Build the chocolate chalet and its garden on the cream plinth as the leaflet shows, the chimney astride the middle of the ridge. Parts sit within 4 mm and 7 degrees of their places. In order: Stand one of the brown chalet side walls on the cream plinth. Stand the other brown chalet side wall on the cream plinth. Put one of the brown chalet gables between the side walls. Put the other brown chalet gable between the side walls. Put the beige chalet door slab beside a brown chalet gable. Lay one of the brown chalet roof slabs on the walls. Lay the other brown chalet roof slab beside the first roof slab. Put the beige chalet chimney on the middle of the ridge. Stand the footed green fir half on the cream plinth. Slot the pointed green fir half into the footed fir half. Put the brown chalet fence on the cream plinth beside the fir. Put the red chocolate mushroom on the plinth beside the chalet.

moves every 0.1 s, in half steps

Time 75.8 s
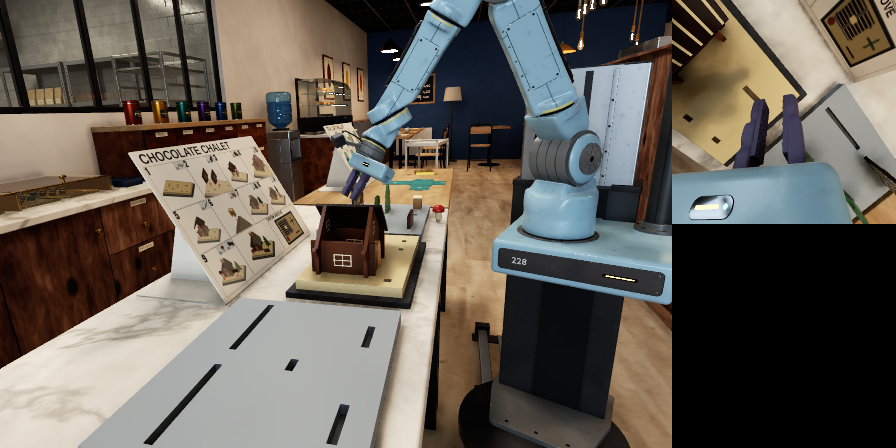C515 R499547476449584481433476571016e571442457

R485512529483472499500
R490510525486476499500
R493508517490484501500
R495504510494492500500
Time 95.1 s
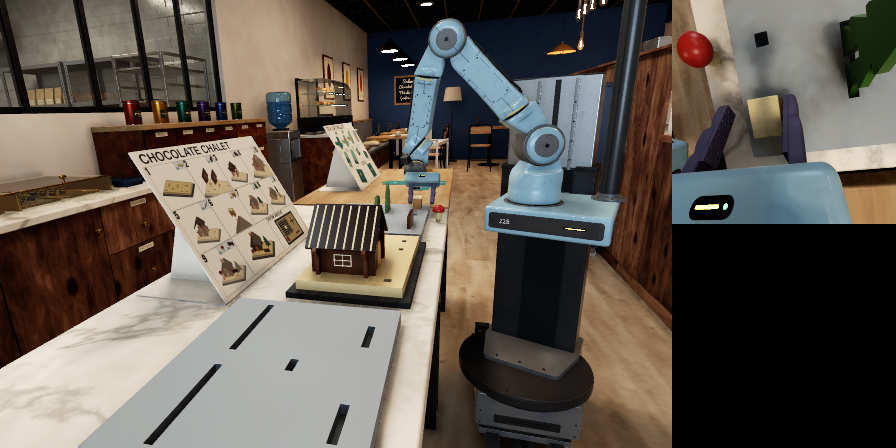C515 R552570548480576438405500531053e578453559

hold
R500500500
R500500500500498500471
hold
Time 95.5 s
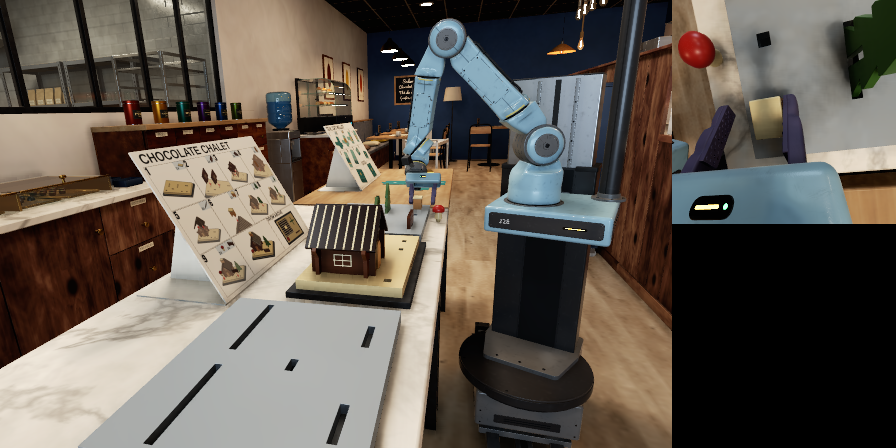C515 R552570547480576438405500530053e578454559

hold
hold
hold
hold
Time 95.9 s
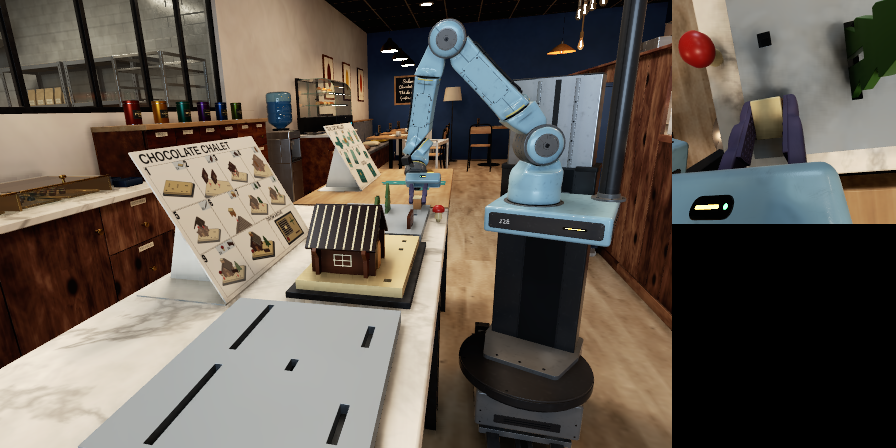C515 R552570547481576438405500530026e578454559

hold
hold
R500494500
R499486499
R495476488
